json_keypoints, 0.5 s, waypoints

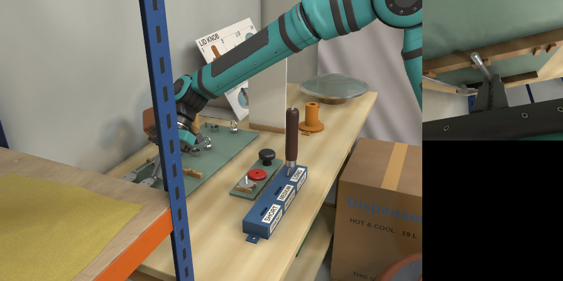R 721 394 32, -15 69 -71, -98 -21 0, 4. Camera -19 897 545, 66 -61 -44, -70 -71 -6
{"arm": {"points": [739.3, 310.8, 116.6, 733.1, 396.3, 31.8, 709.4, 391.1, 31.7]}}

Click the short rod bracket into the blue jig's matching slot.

{"arm": {"points": [686.7, 317.8, 165.0, 683.8, 390.0, 68.7, 665.7, 381.9, 65.3]}}
